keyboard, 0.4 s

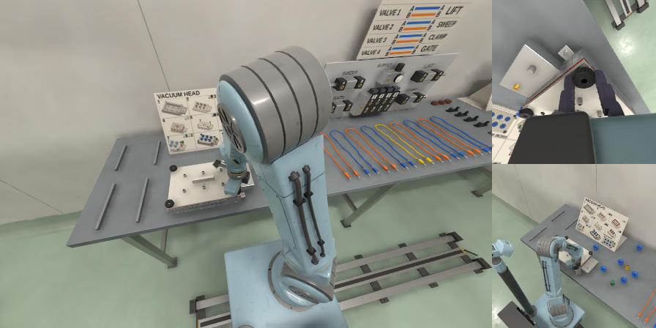R -31 544 360, 0 100 0, -32 0 -95, 28. Base. Camera 625, 0 75 66, 100 0 0

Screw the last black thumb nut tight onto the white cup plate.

> d5 s2 e24 x10
